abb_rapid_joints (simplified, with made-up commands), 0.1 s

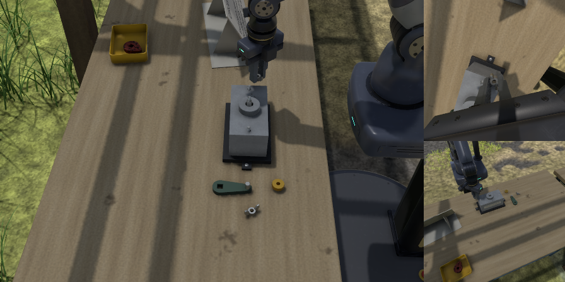R joints 1 28 108 0 44 -130, 419 -6 118, 1 -1 -100, -77 -63 0, 17. Torso joints 564. Base. Camera 471 964 958, 5 -66 -75, -100 -6 -1
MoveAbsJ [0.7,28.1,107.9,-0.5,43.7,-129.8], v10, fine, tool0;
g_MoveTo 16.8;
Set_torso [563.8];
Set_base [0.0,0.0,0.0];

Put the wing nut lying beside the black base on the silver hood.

MoveAbsJ [-1.5,28.3,105.2,-0.2,46.0,-154.0], v150, fine, tool0;
g_MoveTo 0.0;
Set_base [-0.1,0.0,0.0];
